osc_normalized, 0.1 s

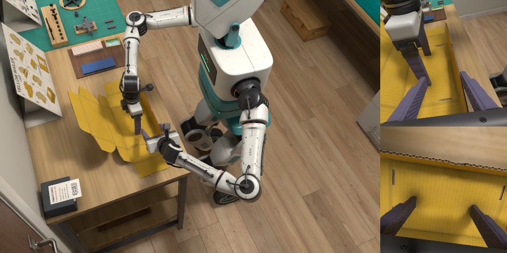R 458 -13 15, 5 1 -100, -10 100 0, 114. L 394 85 70, 11 -81 -57, -99 -9 -6, 71. Base. Camera 552 903 1424, -20 -49 -85, -95 30 5

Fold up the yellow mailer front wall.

[0.000, 0.000, 0.000, 0.000, 0.000, 0.000, -0.78, 0.066, 0.006, -0.018, 0.000, 0.000, 0.000, -0.09, 0.000, 0.000, 0.000]
